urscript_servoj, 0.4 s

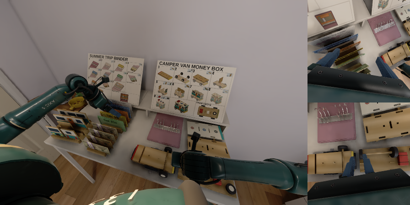R joints 61 26 -95 126 -150 93 93, 362 -35 82, 48 6 -87, 12 -99 0, 25. L joints 22 66 -14 109 -101 77 -13, 469 346 185, 38 -31 -87, -60 -80 2, 110. Torso joints 392. Base. Head 16 39. Camera 112 24 572, 75 22 -62, 28 -96 0
servoj([1.0719, 0.4464, -1.6595, 2.1942, -2.6192, 1.6236, 1.6216]) # right
rq_move(198) # right
servoj([0.3846, 1.1526, -0.2527, 1.8997, -1.7653, 1.3464, -0.2210]) # left
rq_move(0) # left
set_torso([0.392])
set_base([0.000, 0.000, 0.0000])
set_head([0.2833, 0.6743])

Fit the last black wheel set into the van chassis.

servoj([1.1063, 0.4126, -1.6821, 2.1646, -2.5895, 1.6816, 1.7655]) # right
servoj([0.3871, 1.1532, -0.2522, 1.8999, -1.7634, 1.3489, -0.2203]) # left
set_torso([0.391])
set_head([0.2823, 0.6752])
